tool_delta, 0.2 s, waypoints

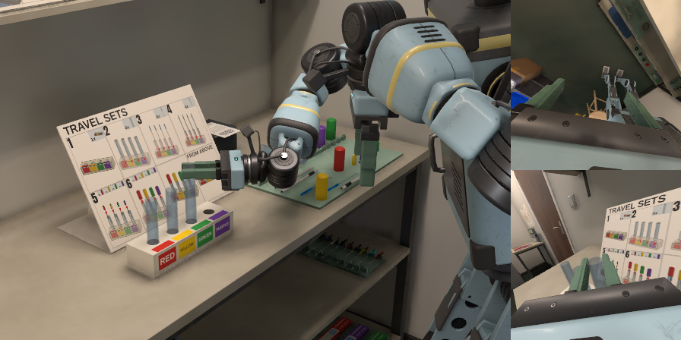R -143 624 1434, -100 1 -8, -8 0 100, 24. L 169 426 1016, 0 100 0, 6 0 100, 110. Base. Camera 807, 0 40 92, 100 -1 0

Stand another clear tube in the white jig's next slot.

R481500500500500500497 L500500501500500500500 B500500500
